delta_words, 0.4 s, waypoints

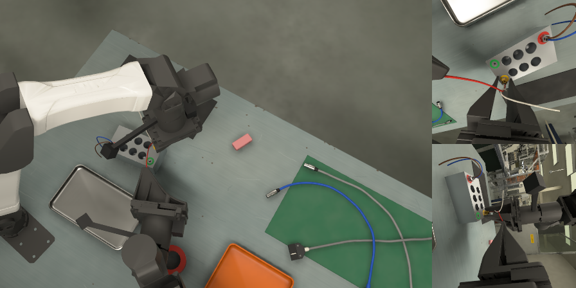R -140 842 255, 12 11 99, 1 -99 11, 0. L -127 899 334, 1 100 1, -44 0 90, 22. Camera 962, 0 94 35, 100 0 0

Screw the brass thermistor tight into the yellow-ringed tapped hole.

R right 0 tipaway 0 L left 1 down 1 ccw 40
